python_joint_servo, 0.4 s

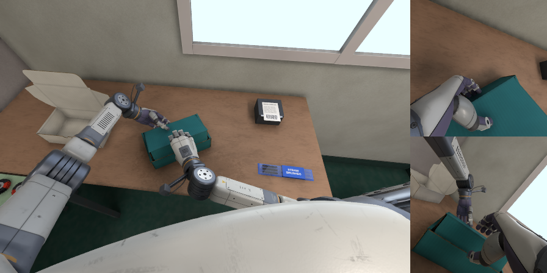R joints 5 19 -57 114 -46 -56 64, 462 7 133, 56 11 -82, 80 16 58, 52, tips 15 14 125, 21 80 125, 4 81 125, -13 81 121, -27 83 109. L joints 52 12 -53 38 85 -67 29, 613 34 77, -55 -67 -50, -75 12 65, 61, tips 19 -6 125, 21 -80 125, 5 -84 125, -12 -85 121, -27 -81 109. Torso joints 771. Base. Head -14 57. Camera 117 -17 719, 53 -13 -84, -24 -97 0
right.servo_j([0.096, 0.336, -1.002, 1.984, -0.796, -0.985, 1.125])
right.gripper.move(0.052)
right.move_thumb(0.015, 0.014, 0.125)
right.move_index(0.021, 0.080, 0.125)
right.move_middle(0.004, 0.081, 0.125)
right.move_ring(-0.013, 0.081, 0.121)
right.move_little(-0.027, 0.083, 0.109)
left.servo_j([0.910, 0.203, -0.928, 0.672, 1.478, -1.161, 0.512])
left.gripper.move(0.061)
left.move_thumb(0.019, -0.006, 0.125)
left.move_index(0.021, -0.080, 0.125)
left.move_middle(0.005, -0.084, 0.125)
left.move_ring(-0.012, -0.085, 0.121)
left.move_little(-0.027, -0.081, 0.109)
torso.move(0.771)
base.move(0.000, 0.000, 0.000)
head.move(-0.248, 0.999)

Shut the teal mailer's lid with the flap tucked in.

right.servo_j([0.101, 0.315, -0.994, 1.922, -0.824, -0.957, 1.159])
right.move_thumb(0.015, 0.013, 0.124)
right.move_middle(0.004, 0.080, 0.125)
right.move_ring(-0.012, 0.082, 0.121)
left.servo_j([0.903, 0.203, -0.930, 0.673, 1.475, -1.154, 0.511])
left.gripper.move(0.047)
left.move_thumb(0.015, -0.015, 0.125)
left.move_index(0.021, -0.079, 0.125)
left.move_middle(0.004, -0.083, 0.125)
